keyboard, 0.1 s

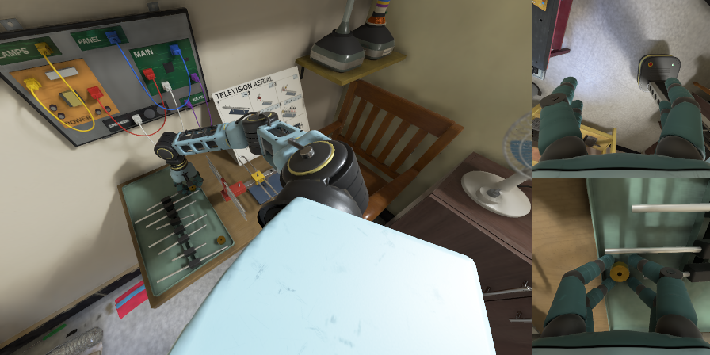R -297 615 430, 0 100 0, -82 0 -58, 17, tips 19 -17 131, 19 17 131, -19 17 131, -19 -17 131. L -408 305 -375, 0 100 0, 41 0 91, 112, tips 19 66 131, 19 -66 131, -19 -66 131, -19 66 131. Base. Head -66 52. Camera 1416, 0 79 62, 100 0 0

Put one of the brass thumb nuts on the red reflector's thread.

R> x2 thumb 1 4 1 index 0 -3 0 middle 0 -3 0 ring 0 3 0
